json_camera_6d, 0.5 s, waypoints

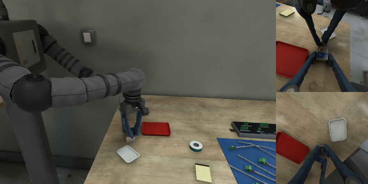R -21 183 769, 0 91 41, -76 26 -59, 12. L -37 178 833, 5 93 -35, -100 3 -7, 39. Camera 528, 0 -91 -41
{"right": {"position": [-0.021, 0.183, 0.769], "rotation": [0.650, 0.309, -0.694, -0.760, 0.262, -0.595], "gripper": 0.012}, "left": {"position": [-0.037, 0.178, 0.833], "rotation": [0.057, -0.356, -0.933, -0.997, 0.029, -0.072], "gripper": 0.039}}

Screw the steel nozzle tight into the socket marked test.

{"right": {"position": [-0.032, 0.183, 0.768], "rotation": [-0.530, 0.344, -0.775, -0.848, -0.218, 0.483], "gripper": 0.009}, "left": {"position": [-0.037, 0.178, 0.833], "rotation": [0.048, -0.356, -0.933, -0.998, 0.021, -0.059], "gripper": 0.026}}
